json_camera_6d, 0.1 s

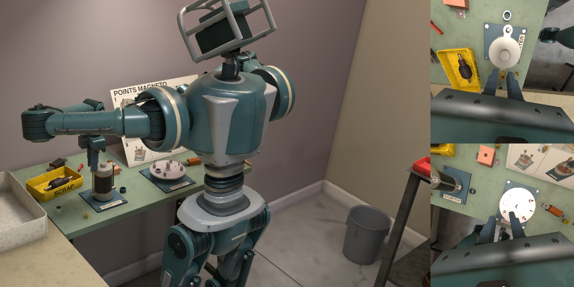R -179 -8 1906, -38 77 51, 33 -41 85, 30. L -419 73 1770, -11 88 46, 56 43 -71, 20. Base. Camera 1891, 11 -88 -46
{"right": {"position": [-0.179, -0.008, 1.906], "rotation": [-0.866, -0.490, 0.101, 0.329, -0.406, 0.853], "gripper": 0.030}, "left": {"position": [-0.419, 0.073, 1.770], "rotation": [0.822, -0.180, 0.540, 0.559, 0.432, -0.707], "gripper": 0.020}, "base": [0.000, 0.000, 0.000]}

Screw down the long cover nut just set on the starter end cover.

{"right": {"position": [-0.179, -0.008, 1.906], "rotation": [-0.866, -0.490, 0.101, 0.329, -0.406, 0.853], "gripper": 0.030}, "left": {"position": [-0.419, 0.073, 1.770], "rotation": [0.469, -0.360, 0.807, 0.877, 0.300, -0.376], "gripper": 0.020}, "base": [0.000, 0.000, 0.000]}
